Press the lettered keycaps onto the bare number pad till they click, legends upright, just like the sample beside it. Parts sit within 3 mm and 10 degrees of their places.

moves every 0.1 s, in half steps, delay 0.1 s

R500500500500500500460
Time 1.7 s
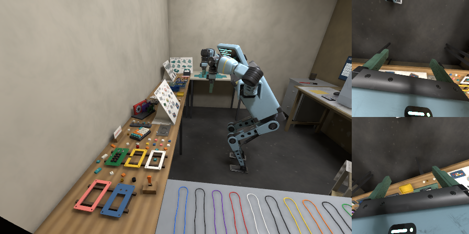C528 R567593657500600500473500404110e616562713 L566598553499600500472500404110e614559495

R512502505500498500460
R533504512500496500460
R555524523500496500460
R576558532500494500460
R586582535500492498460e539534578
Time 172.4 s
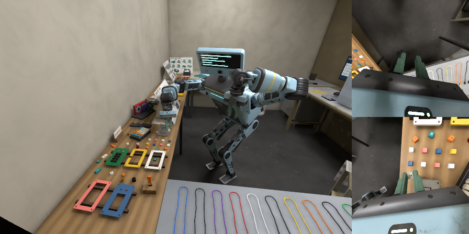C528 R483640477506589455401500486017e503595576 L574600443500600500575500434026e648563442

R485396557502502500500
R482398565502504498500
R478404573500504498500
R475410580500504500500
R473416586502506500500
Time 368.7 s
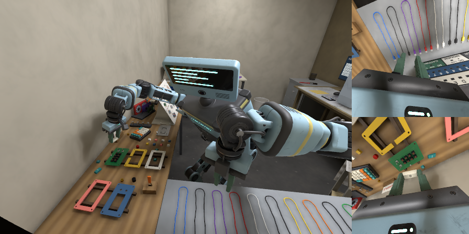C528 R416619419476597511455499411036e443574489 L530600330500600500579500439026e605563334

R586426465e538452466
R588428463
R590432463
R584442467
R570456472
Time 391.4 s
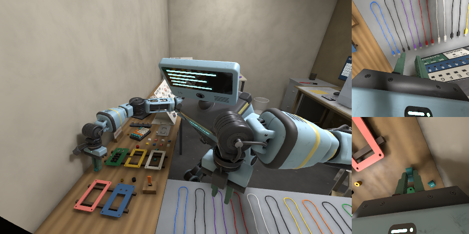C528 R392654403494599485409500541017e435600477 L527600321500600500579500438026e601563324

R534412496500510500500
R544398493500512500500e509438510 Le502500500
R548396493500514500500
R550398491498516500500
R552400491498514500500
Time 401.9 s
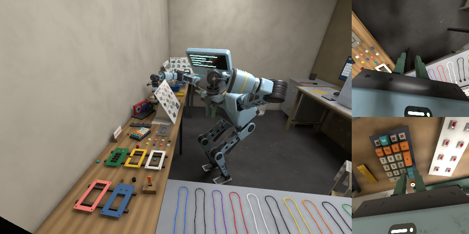C528 R443649644500600500517500598022e508600685 L543600444500600500566500425026e617563435

hold
hold
R500502502
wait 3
R500500500500500500478
hold
hold
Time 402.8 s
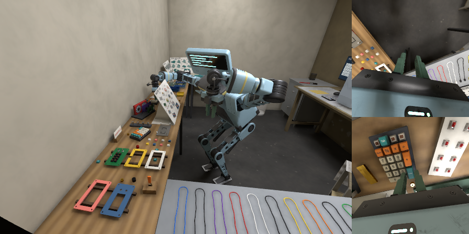C528 R443649644499600500517500598022e508600685 L543600444500600500566500425026e617563435

hold
hold
hold
R500506500
R500518500
R500522502500500498500
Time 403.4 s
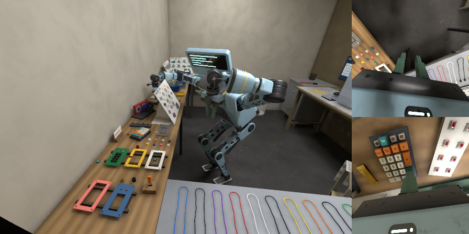C528 R443650644499600500517500598000e508600685 L543600444500600500566500425026e617563435

R500518502
R500512502
R500500500
R500494500
R500492500
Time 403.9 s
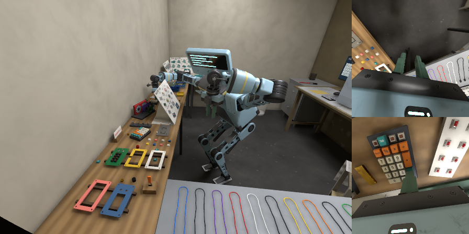C528 R443651644500600500517500598000e508601685 L543600444500600500566500425026e617563435

hold
hold
hold
R498474498500500500526
R496444496
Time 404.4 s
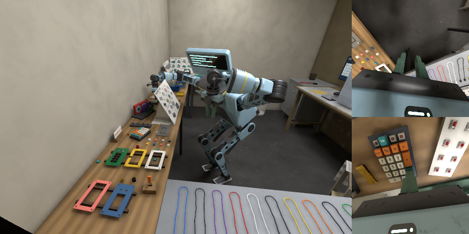C528 R443650644500600500517500598000e508600685 L543600444500600500566500425026e617563435

R493414484
R490394471500502500500e476456469
R487390453
R489394441500504498500
R492404426
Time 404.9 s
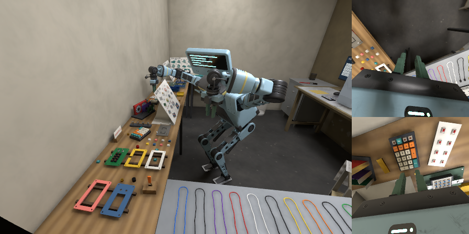C528 R441626638500600499518500598026e503592679 L543600445500600500566500425026e617563435

R495412416500502496500
R501420408500504496500
R508428401500504498500
R514436397500504498500e480454423
R520444395500504496500e485454421
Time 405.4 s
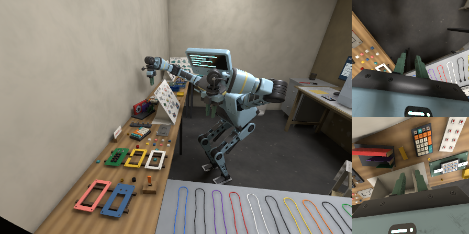C528 R441602614503600499521500598026e493579659 L543600444501600500566500425026e617563435

R526452392500504496500e489458420
R532458390498504496500e494462422
R536464390498504496500e496470422
R540470390498504496500e499472422
R546478389498504496500
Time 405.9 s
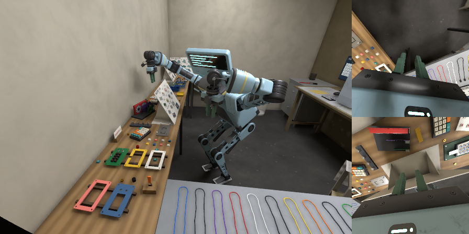C528 R449589584507600498525500597026e491568637 L543600444500600500566500425026e617563435

R550482389498504496500
R554490391498504494500
R558496392498504494500
R560502394498504494500
R564508396498504494500
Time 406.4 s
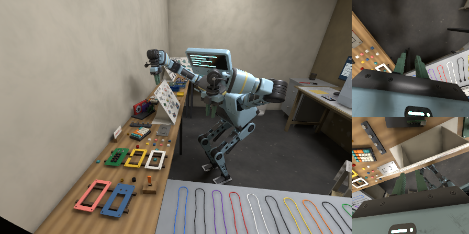C528 R463585554512599496529500596026e492563616 L543600444501600500566500425026e617563435

R566516400498504494500
R568522402498504494500
R571530406498504494500
R569536412498502494500e517510445
R560538428496502494500e512508459
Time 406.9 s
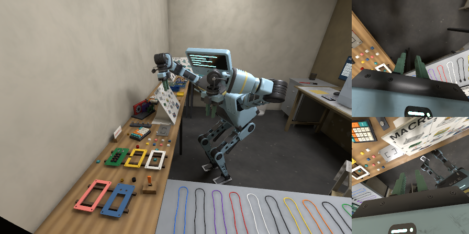C528 R482590526517598495533499595026e496565597 L543600444501600500566500425026e617563435

R547536447
R530526468498502498500
R517516483
R508508494500500498500
hold
